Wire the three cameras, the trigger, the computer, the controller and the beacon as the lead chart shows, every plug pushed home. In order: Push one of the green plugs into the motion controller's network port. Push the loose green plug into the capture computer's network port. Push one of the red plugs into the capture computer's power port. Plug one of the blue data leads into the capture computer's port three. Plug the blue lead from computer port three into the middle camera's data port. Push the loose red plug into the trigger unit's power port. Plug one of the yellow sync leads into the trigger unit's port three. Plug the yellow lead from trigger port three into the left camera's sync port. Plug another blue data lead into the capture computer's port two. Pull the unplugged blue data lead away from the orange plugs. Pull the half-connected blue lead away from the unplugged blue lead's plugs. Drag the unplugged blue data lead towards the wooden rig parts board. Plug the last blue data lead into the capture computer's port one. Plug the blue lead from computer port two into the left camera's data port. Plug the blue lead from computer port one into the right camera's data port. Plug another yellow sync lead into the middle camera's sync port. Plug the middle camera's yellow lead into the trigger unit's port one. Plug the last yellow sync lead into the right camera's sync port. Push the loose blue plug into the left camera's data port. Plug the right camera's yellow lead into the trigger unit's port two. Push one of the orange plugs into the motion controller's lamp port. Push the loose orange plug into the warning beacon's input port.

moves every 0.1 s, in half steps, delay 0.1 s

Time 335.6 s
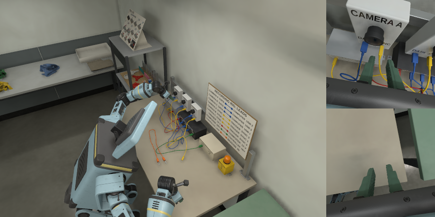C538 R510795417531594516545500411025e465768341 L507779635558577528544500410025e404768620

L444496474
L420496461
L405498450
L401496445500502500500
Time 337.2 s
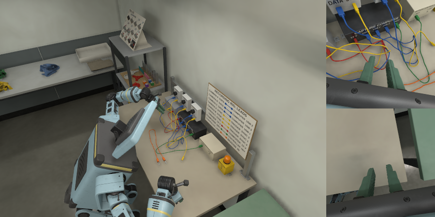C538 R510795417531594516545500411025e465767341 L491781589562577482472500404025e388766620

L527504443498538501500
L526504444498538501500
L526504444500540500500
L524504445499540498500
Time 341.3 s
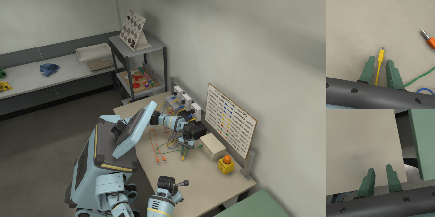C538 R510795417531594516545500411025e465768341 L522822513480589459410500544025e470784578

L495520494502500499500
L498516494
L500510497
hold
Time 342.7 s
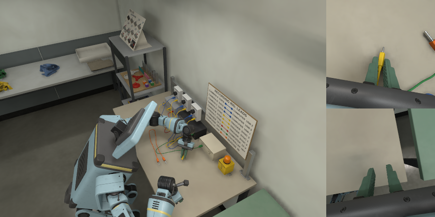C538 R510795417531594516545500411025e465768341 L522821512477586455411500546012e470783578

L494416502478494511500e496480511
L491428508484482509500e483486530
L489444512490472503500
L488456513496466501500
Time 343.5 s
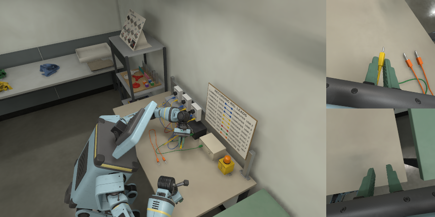C538 R510795417531594516545500411025e465768341 L517796516493577436401501512012e460778593

L487464516498464501500
L489466518498464501500
L487468522500462500500e462476535
L485470529500462500500
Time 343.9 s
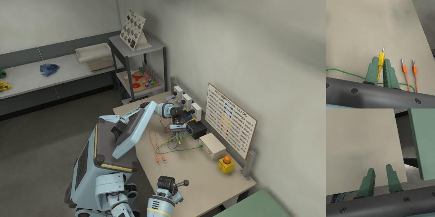C538 R510795417531594516545500411025e465768341 L515789520510576436401500485012e452774601

L481478542500464500500
L478486555500464500500
L476492562500462500500
L473494565501462502500
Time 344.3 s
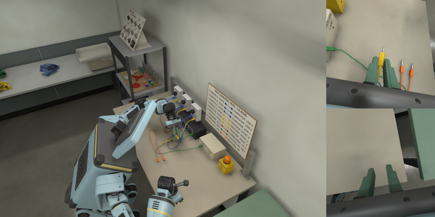C538 R510795417531594516545500411025e465768341 L510785529528576442409501458012e439772610

L473494567501464502500
L473494567500464500500e428488530
L473496567500462500500e425486527
L472494569500462500500e424486522
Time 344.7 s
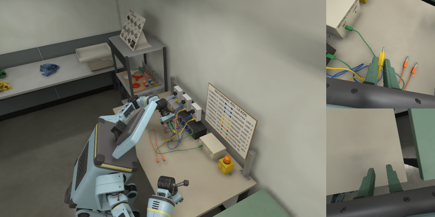C538 R510795417531594516545500411025e465768341 L505784544542576452425500434012e424770616

L472494569500462500500
L472494569501464502500
L472494569501464502500
L472494569501462502500
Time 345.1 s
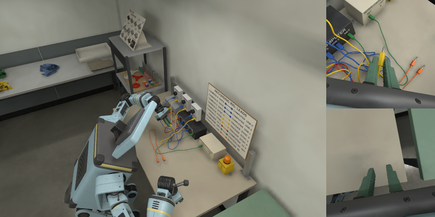C538 R510795417531594516545500411025e465767341 L499782559554577465446500416012e409768620

L472494569500462500500
L470494570500462500500
L468496574500462500500
L468498577501464502500
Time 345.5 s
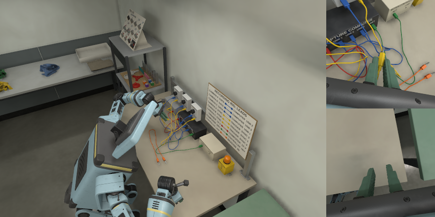C538 R510795417531594516545500411025e465767341 L493781574562576482472500404012e395766620

L466502581501468502500
L467506585500470500500
L467510588500472500500
L467512588501474502500e443498488
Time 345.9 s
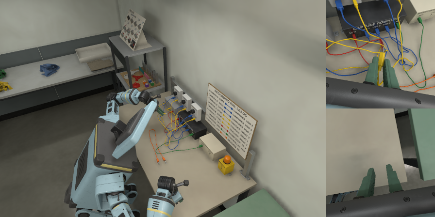C538 R510795417531594516545500411025e465767341 L486782591564577497495500400012e381765618

L469512587503474500500e447502487
L469510587502474499500
L467510588500474500500
L466510587500474500500
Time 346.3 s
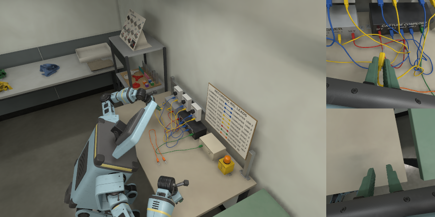C538 R510795417531594516545500411025e465768341 L480784610564577509514500401012e371764615

L466512587501474502500
L466512587501474502500e473502489
L467514588500476500500
L470518586500476500500
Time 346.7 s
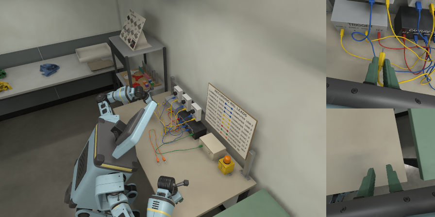C538 R510795417531594516545500411025e465768341 L473787629560577521533500405012e365764613

L477536575501482502500
L486556561503488500500
L496570551
L501572541
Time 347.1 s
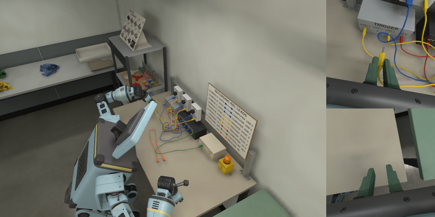C538 R510795417531594516545500411025e465768341 L469796644557577528544501410012e363763612

L502556527
L500536516
L501516507
Le501508502
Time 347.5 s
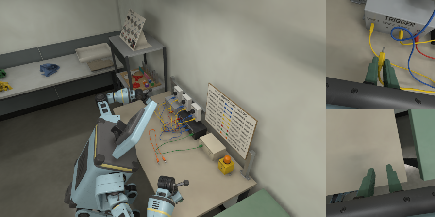C538 R510795417531594516545500411025e465768341 L469807649558577529544501410012e364763613

hold
hold
L507510502504500502500
L515520506511500504500
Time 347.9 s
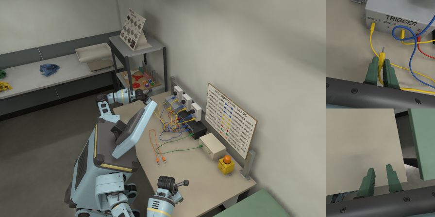C538 R510795417531594516545500411025e465767341 L470807650557577529544501410012e364764613

L525532508518500506500
L532538510522500507500
L536534511522500507500
L539526515521500506500
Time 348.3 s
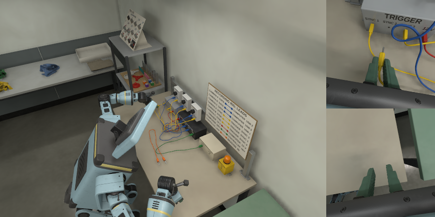C538 R510795417531594516545500411025e465767341 L476814651554575539543515411012e372765616

L543518516518500506500
L543512516515500506500
L533508514512500505500
L523504509508500504500
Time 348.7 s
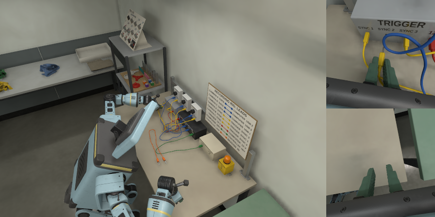C538 R510795417531594516545500411025e465767341 L484818655551571548542528414012e381767618

L511502504
L504500502
hold
hold
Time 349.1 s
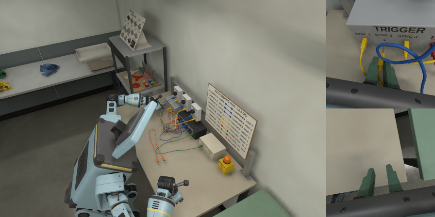C538 R510795417531594516545500411025e465767341 L487818656550571550542530415012e383768619

hold
L505504503507500502500
L511506509511502504500
L515508511511502504500
L515506511507500502500
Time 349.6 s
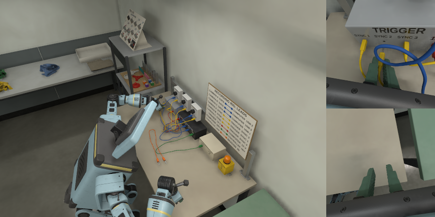C538 R510795417531594516545500411025e465767341 L488819657550569553541535416012e386769619

L515502508504500502500
L515500508
L519500510502500499500
L522502510502502496500
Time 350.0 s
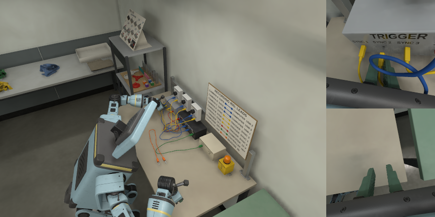C538 R510795417531594516545500411025e465767341 L491819659549568555541538417012e389770620

L523502512
L523502512502502496500
hold
L515502508
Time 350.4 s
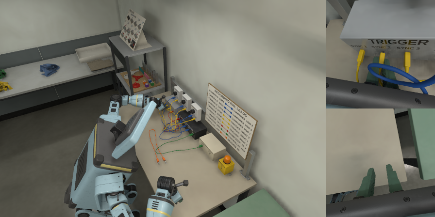C538 R510795417531594516545500411025e465767341 L494820660550567555541538417009e391771620

hold
hold
L507500505
L504500502502500499500
L500500500
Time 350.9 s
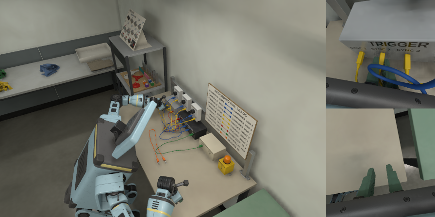C538 R510795417531594516545500411025e465767341 L494820660550566555541538417009e391771620

L497498497500500500500
hold
hold
hold
L497498497498500501516
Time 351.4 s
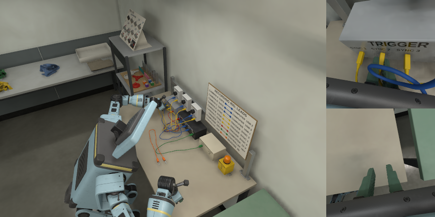C538 R510795417531594516545500411025e465767341 L494820660550566555541538417009e391770620

hold
L497498497500500500500
hold
L495496497
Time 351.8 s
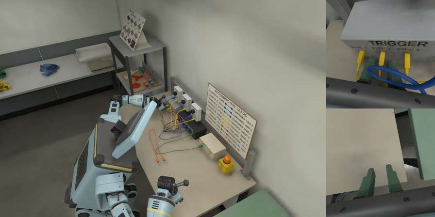C538 R510795417531594516545500411025e465767341 L494819660550567555541538417025e391770620

L488490489
L479478481
L471470472
L472472474
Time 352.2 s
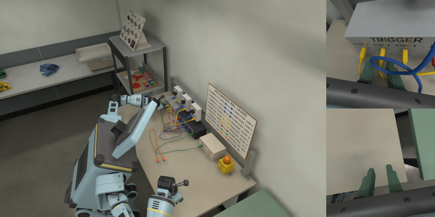C538 R510795417531594516545500411025e465767341 L489815656550567555541538417025e386769619

L482480481
L491490489
L496496495
hold
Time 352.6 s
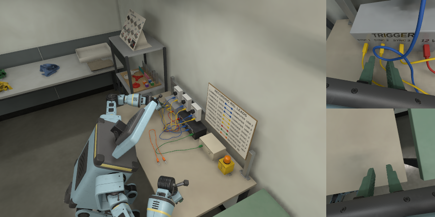C538 R510795417531594516545500411025e465767341 L487812653550567555541538417025e383767619

hold
hold
L493500498496500498500
L484498493489500496500
L471496488482500494500
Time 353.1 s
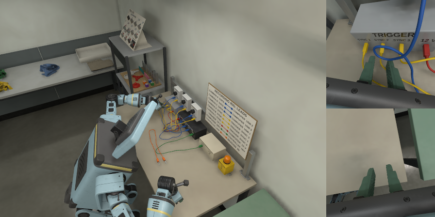C538 R510795417531594516545500411025e465767341 L486812653550567554541536416025e381767618

L465494483475500492500e454498489
L459494482471500491500e450496485
L459494482471500491500
L459494482472500492500
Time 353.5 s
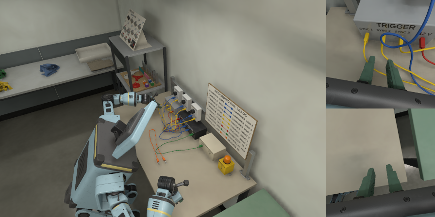C538 R510795417531594516545500411025e465767341 L478811649555573541543518411025e370765615

L465494483475500492500
L477494488482500494500
L486496493490500498500
L493498498494500500500
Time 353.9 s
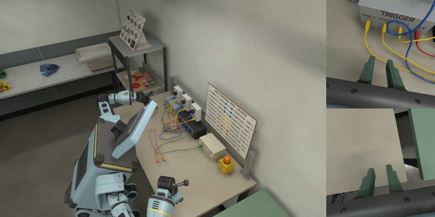C538 R510795417531594516545500411025e465767341 L471810646558576529543502410025e364764613

hold
hold
hold
L495480497500500500504
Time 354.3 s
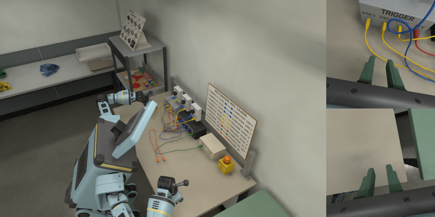C538 R510795417531594516545500411025e465767341 L471810646558577528543500410025e364764613

L489456493
L480426488
L478408480500502500500
L484412453500512500500e485504492
